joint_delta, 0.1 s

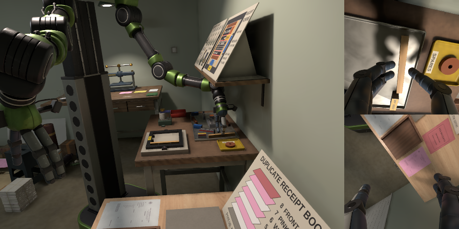R joints 42 64 23 -28 -116 -47, 530 -683 253, 0 0 -100, 100 0 0, 126, tips 0 -75 146, 12 74 147, -12 74 147. L joints 2 26 54 42 -62 107, 659 167 36, 3 -5 -100, 55 -83 6, 27, tips 0 22 145, 12 -21 147, -12 -22 147. Torso joints 728. Base. Camera 1013 -891 473, -50 82 -29, 86 50 -7

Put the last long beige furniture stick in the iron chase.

R500498503500498499500 L480527454442511531499i500500500m500500500 B500500500
